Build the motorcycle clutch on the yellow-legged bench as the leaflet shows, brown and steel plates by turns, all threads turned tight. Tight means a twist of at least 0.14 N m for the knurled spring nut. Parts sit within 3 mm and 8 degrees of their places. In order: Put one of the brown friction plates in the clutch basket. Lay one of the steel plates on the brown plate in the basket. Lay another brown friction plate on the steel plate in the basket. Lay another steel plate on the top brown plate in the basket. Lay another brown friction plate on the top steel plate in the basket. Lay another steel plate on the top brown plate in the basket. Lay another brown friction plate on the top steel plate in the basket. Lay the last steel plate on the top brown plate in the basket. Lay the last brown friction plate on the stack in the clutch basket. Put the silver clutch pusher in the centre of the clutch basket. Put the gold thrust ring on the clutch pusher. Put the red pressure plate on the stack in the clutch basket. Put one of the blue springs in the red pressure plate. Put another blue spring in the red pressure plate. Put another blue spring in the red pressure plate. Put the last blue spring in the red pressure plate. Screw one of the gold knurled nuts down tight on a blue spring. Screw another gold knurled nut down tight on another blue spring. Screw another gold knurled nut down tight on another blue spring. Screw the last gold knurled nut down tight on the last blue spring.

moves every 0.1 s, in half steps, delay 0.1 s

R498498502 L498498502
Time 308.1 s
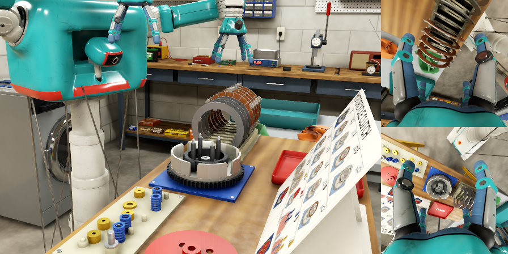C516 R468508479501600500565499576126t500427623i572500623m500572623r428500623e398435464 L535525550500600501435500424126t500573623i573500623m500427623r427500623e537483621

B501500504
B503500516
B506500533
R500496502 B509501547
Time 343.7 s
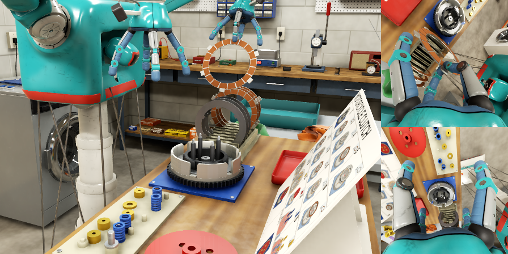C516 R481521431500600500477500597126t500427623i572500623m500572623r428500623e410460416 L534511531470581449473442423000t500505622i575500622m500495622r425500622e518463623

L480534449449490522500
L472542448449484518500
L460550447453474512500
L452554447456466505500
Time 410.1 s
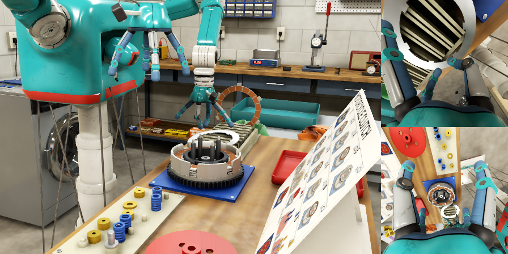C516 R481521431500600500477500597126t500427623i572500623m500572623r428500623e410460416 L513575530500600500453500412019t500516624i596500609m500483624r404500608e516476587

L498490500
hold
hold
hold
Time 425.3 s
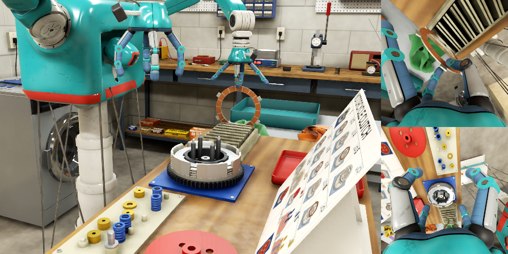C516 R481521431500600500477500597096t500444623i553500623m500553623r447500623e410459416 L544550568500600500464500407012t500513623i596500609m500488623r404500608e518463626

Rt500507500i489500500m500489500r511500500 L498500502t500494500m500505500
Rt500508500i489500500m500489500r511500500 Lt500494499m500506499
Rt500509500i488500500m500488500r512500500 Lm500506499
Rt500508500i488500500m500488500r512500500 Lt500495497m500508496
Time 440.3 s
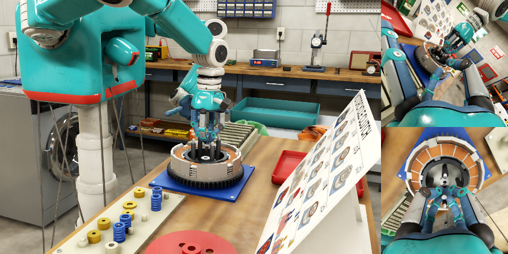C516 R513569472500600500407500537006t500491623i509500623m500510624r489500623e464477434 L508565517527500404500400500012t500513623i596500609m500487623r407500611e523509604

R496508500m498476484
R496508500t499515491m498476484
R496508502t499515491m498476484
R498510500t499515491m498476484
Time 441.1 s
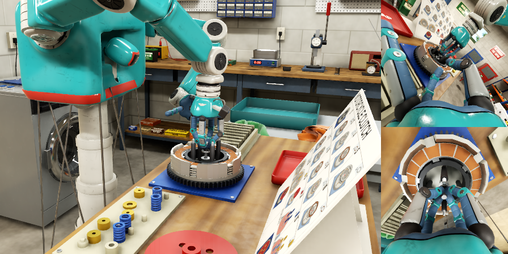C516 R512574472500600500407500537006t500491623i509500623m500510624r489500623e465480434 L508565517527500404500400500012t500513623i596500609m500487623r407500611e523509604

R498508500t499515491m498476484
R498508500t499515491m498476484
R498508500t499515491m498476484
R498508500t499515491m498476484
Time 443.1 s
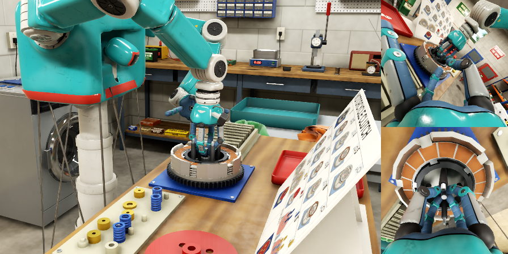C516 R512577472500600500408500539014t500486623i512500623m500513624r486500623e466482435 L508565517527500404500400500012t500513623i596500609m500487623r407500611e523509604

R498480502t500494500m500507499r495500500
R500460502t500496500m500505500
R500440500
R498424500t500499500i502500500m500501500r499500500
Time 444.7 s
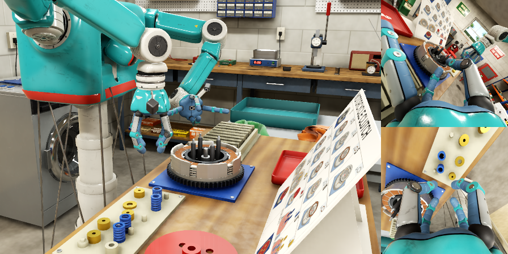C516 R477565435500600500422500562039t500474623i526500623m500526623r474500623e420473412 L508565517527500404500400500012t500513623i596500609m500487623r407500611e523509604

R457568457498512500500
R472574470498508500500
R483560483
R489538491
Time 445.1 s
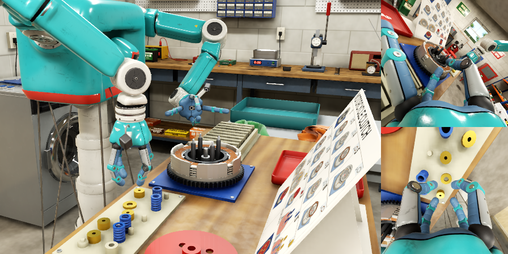C516 R470580428500600500426500567039t500474623i526500623m500526623r474500623e419479410 L508565517527500404500400500012t500513623i596500609m500487623r407500611e523509604

R494518496
R498506498
hold
hold
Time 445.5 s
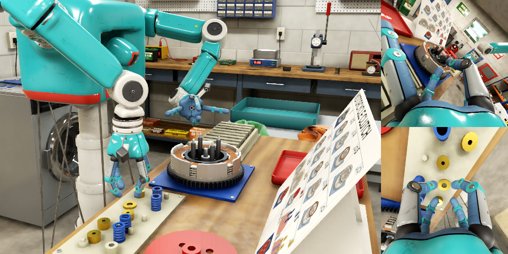C516 R470583427500600500426500567039t500474623i526500623m500526623r474500623e419480410 L508565517527500404500400500012t500513623i596500609m500487623r407500611e523509604

hold
R498508502
R498518502
R498522500
R498522500
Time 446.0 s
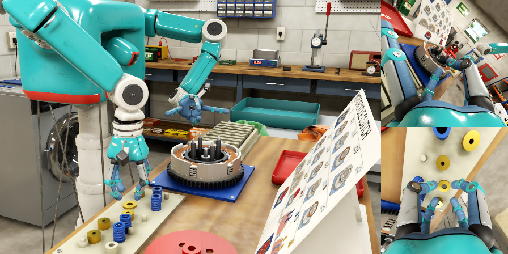C516 R470586427500600500426500567039t500474623i526500623m500526623r474500623e421482410 L508565517527500404500400500012t500513623i596500609m500487623r407500611e523509604

R498520500
R498514500
R498506500
hold
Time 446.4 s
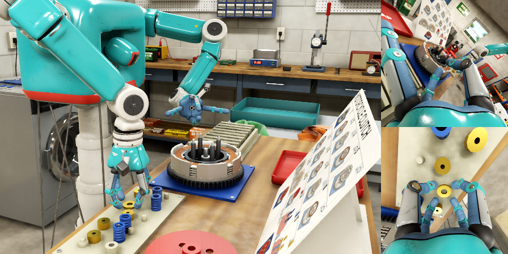C516 R470591427500600500426500567039t500474623i526500623m500526623r474500623e423484409 L508565517527500404500400500012t500513623i596500609m500487623r407500611e523509604

hold
hold
hold
R500500500
hold
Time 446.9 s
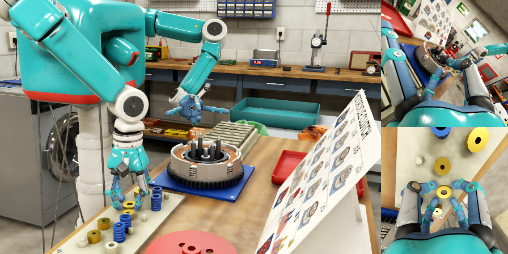C516 R470591427500600500426500567039t500474623i526500623m500526623r474500623e423484409 L508565517527500404500400500012t500513623i596500609m500487623r407500611e523509604

R498500500t500504500i496500500m500495500r504500500
Rt500505500i495500500r505500500
Rt500505500m500495500r505500500
Rt500505500i495500500m500494500r505500500
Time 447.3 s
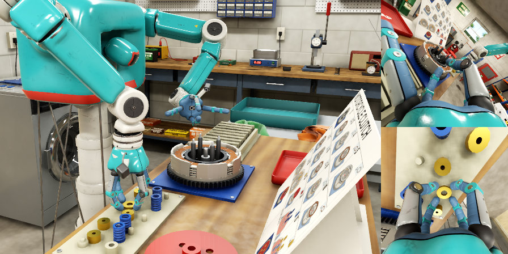C516 R470591427500600500426500567030t500478623i522500623m500522623r478500623e423484409 L508565517527500404500400500012t500513623i596500609m500487623r407500611e523509604

Rt500505500i495500500m500494500r505500500
Rt500505500i495500500m500494500r505500500
Rt500500499i495500500m500499500r501500500
Rt500503498i497500498m500495497r504500498
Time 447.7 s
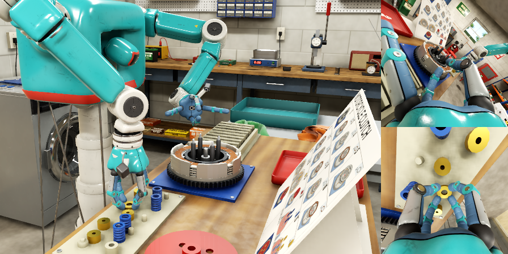C516 R470591427500600500426500567024t500481624i518500624m500519624r481500624e423484409 L508565517527500404500400500012t500513623i596500609m500487623r407500611e523509604

Rt500507497i492500496m500490495r509500496
Rm500490495r510500495
hold
Rm500493497r506500497
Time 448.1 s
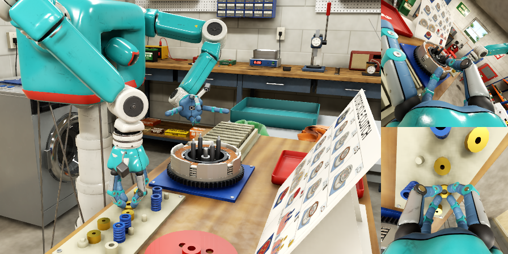C516 R470591427500600500426500567017t500485622i516500622m500515622r484500622e423484409 L508565517527500404500400500012t500513623i596500609m500487623r407500611e523509604

hold
hold
R498494500
R498488500
R500486502
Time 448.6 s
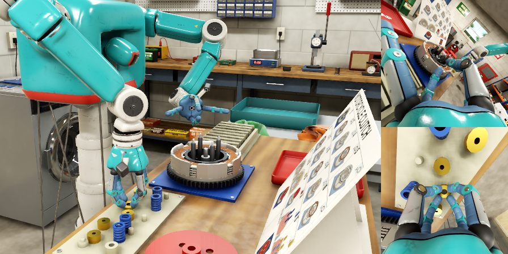C516 R470590427500600500426500567011t500487621i513500621m500511620r487500620e423483409 L508565517527500404500400500012t500513623i596500609m500487623r407500611e523509604

R500482502t500502499i497500499m500497499r503500499
R498468500m500498500r502500500
R498466500t500500502i501500503m500502504r498500504
R500480502
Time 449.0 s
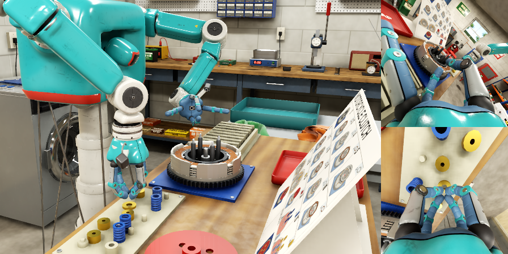C516 R470584427500600500426500567007t500488621i511500621m500509620r489500620e420481409 L508565517527500404500400500012t500513623i596500609m500487623r407500611e523509604

Rt500501503i500500503m500500503r500500503
Rt500503501i497500501m500496501r504500501
Rt500505500i495500500m500495500r505500500
Rt500506500i494500500m500494500r506500500
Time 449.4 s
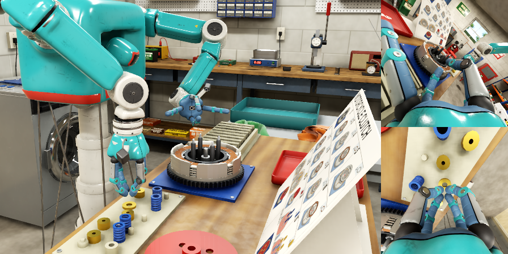C516 R470584427500600500426500567004t500491623i510500623m500508624r490500624e420481409 L508565517527500404500400500012t500513623i596500609m500487623r407500611e523509604

Rt500495500i504500500m500506500r496500500
R498500500t500485499i514500499m500515499r486500499
Rt500484499i517500499m500518499r484500499
R498502498t500488500
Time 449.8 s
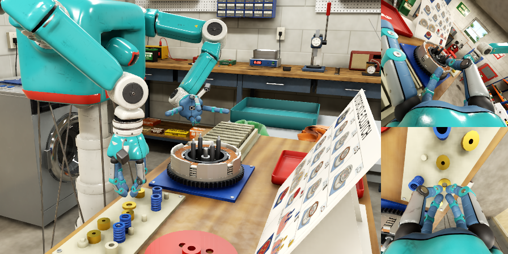C516 R470584427500600500426500567024t500480623i518500623m500518623r482500623e420481409 L508565517527500404500400500012t500513623i596500609m500487623r407500611e523509604

R498504498
R498506498i503500500
R498506498r498500500
R498506500
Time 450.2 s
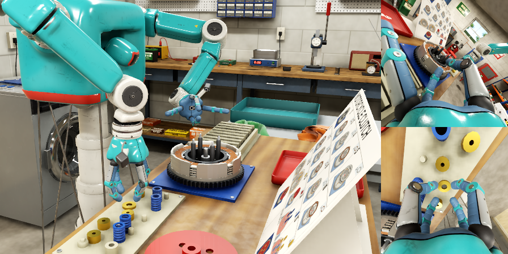C516 R470586427500600500426500567038t500475623i526500623m500526623r475500623e420482409 L508565517527500404500400500012t500513623i596500609m500487623r407500611e523509604

R500506500
R500508500
R498508500
R498508500
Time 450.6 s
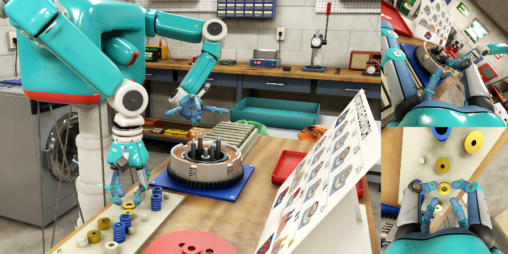C516 R470588427500600500426500567038t500475623i526500623m500526623r474500623e421483409 L508565517527500404500400500012t500513623i596500609m500487623r407500611e523509604

R498508500
R500506500
R500506500
R498504502
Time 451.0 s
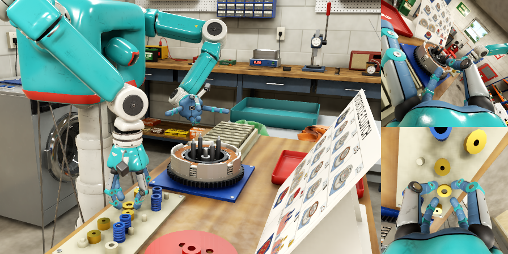C516 R470590427500600500426500567038t500475623i526500623m500526623r474500623e423484409 L508565517527500404500400500012t500513623i596500609m500487623r407500611e523509604

R498504502
R498504500
R498504500
R498498500
hold
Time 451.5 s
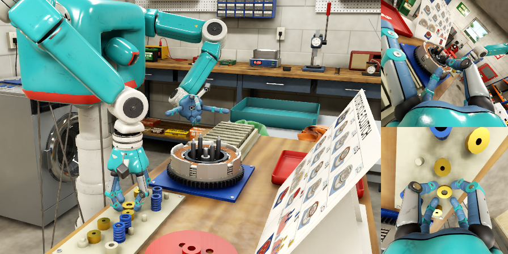C516 R470591427500600500426500567038t500475623i526500623m500526623r474500623e423485409 L508565517527500404500400500012t500513623i596500609m500487623r407500611e523509604

hold
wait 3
R498498498t500506500i495500500m500495500r505500500
hold
Rt500506500m500494500r505500500
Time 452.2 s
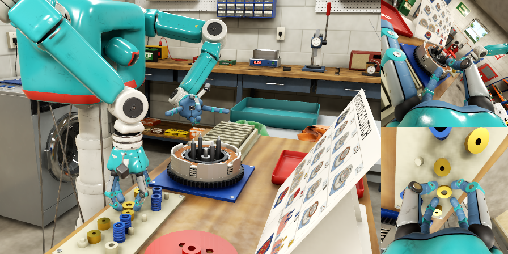C516 R470591427500600500426500567033t500477623i524500623m500524623r476500623e423485409 L508565517527500404500400500012t500513623i596500609m500487623r407500611e523509604

Rt500506500i495500500m500494500r505500500
Rt500506500i495500500m500494500r505500500
Rt500504500i495500500m500494500r505500500
Rt500500499i495500500m500499499r501500500
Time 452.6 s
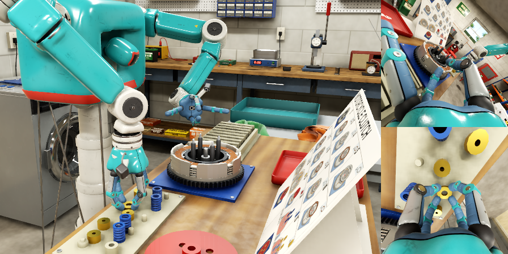C516 R470591427500600500426500567023t500483624i518500623m500520624r481500624e423484409 L508565517527500404500400500012t500513623i596500609m500487623r407500611e523509604

Ri497500500
Rt500507497i495500497m500492496r507500497
Rt500510497i492500496m500488496r511500496
Rr511500495
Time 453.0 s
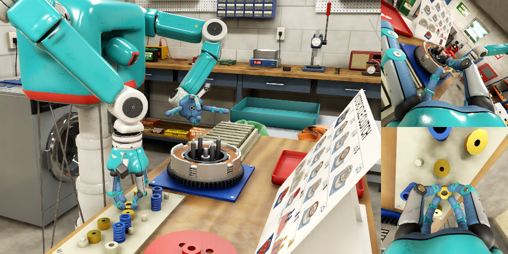C516 R470591427500600500426500567017t500486622i515500622m500517623r483500623e423484409 L508565517527500404500400500012t500513623i596500609m500487623r407500611e523509604

R498494500m500491497r508500496
R498490500t500504498r507500497
R498484500
R498478500
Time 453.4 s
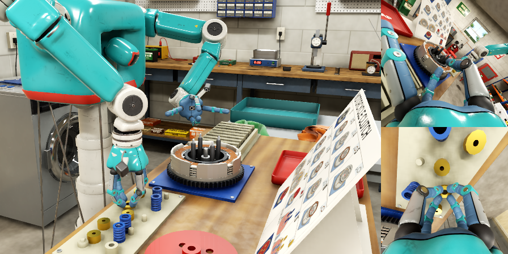C516 R469589427500600500426500567015t500488623i515500622m500516623r484500622e421484409 L508565517527500404500400500012t500513623i596500609m500487623r407500611e523509604

R500466500
R500450500
R500432502
R500418504500498500500
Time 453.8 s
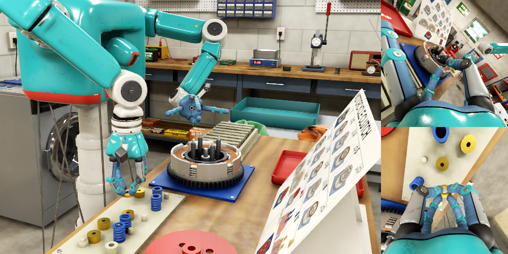C516 R470579427500600500426500567015t500488622i515500622m500516623r484500622e416480409 L508565517527500404500400500012t500513623i596500609m500487623r407500611e523509604

R509416511500494500500
R522422524502488500500
R541440545502484500500e533478510
R559460562500480500500
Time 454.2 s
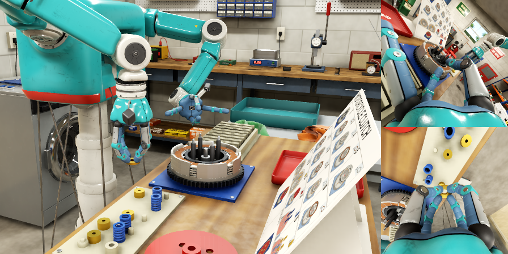C516 R475563432500600500421500561015t500488622i515500622m500516623r484500622e414474411 L508565517527500404500400500012t500513623i596500609m500487623r407500611e523509604

R568476573498480500500
R570486577500482500500
R572490577500484500500
R572492577500484500500e597496539
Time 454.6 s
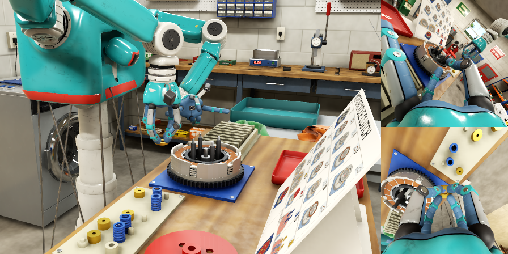C516 R490560449500600500413500549015t500488622i515500622m500516623r484500622e434473416 L508565517527500404500400500012t500513623i596500609m500487623r407500611e523509604

R572492577500482500500e592494545
R570492577502482500500
R566496573502486498500
R559506566500492498500
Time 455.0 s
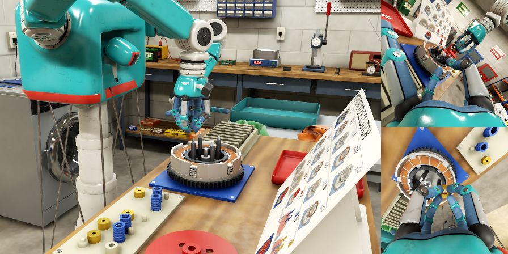C516 R506559466500600500407500538015t500488622i515500622m500516623r484500622e453473426 L508565517527500404500400500012t500513623i596500609m500487623r407500611e523509604

R541526545
R522544524
R507542510
R498528502
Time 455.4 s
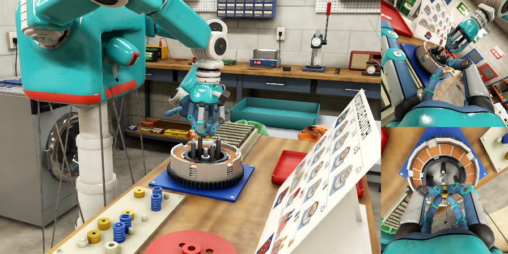C516 R512567472500600500407500537015t500488622i515500622m500516623r484500622e462479432 L508565517527500404500400500012t500513623i596500609m500487623r407500611e523509604

R498514500
R498506500
hold
hold
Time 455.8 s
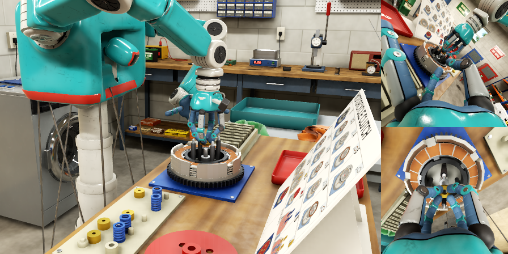C516 R512569472500600500407500537015t500488622i515500622m500516623r484500622e463480432 L508565517527500404500400500012t500513623i596500609m500487623r407500611e523509604

hold
R498500500t500505497i492500496m500491495r508500496
R500504500m500490495
R500508500
R500508500
